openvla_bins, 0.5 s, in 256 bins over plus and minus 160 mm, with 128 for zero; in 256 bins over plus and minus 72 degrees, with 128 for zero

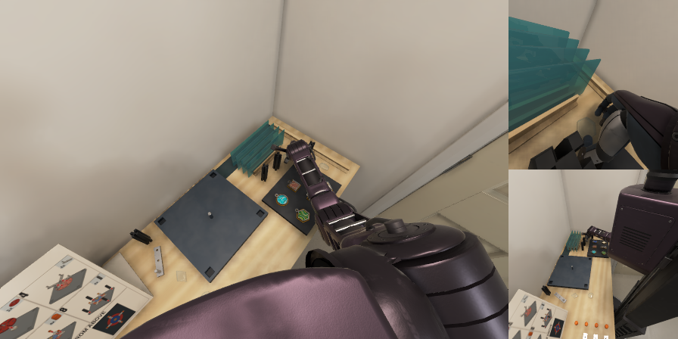R 144 -58 848, -16 46 87, 41 -77 48, 23, tips 14 15 91, 13 64 91, 5 37 62, -9 34 56, -18 33 50. Base. Camera 1554, 0 -53 -85

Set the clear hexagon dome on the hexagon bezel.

126 133 138 128 128 128 74 128 128 128 128 128 128 128 128 128 128 128 128 128 128 128 128 128 128
